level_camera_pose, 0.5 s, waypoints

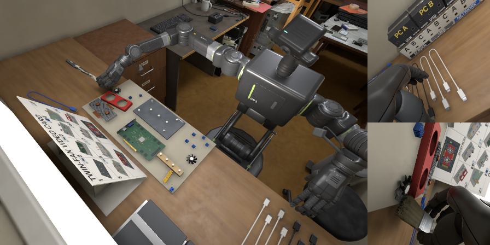R -362 667 716, -87 50 -4, 8 6 -99, 32, tips 15 23 124, 22 71 125, 5 70 125, -12 65 122, -28 68 109. L 436 573 161, 0 100 0, 66 0 75, 96, tips 15 12 123, 21 -106 124, 4 -106 125, -13 -107 122, -28 -104 102. Base. Camera 1531, 7 81 58, 100 -9 0
R409667429413550496508506401032t500500500i500500500m500500500r500500500l500500500 L609643290500600500566500575096t500500500i500500500m500500500r500500500l500500500 B500500500

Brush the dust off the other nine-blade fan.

R419666429413550496508506401017t503540484i499478493m500484493r500499500
